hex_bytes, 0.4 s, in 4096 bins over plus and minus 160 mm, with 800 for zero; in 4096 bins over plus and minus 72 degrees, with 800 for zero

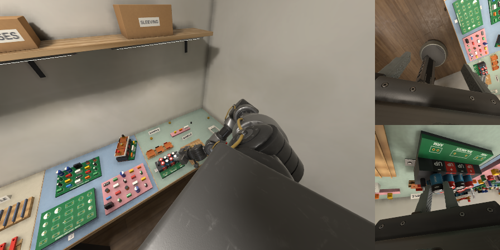R -73 730 455, -65 70 31, -43 0 -90, 25. L -470 248 -84, 0 100 0, 14 0 99, 110. Base. Head -52 44. Camera 806, 0 69 72, 100 0 0

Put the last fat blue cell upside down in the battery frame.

800802807800800800A37800800800800800800000800800800800800
